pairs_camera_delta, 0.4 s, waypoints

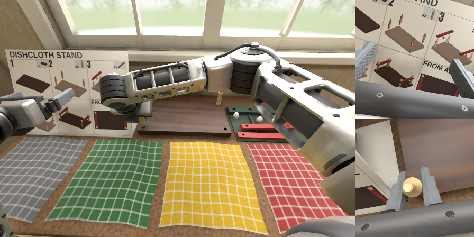R -131 -11 508, 2 23 97, 100 3 -3, 20. L -337 -58 349, -13 -50 86, 99 -9 10, 110. Base. Head -18 42. Camera 407, 0 -74 -67

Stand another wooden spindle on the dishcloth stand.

R: position x=-1 y=+3 z=+5 grip=-20 | base forward=+0 left=+0 turn_left=+0.0
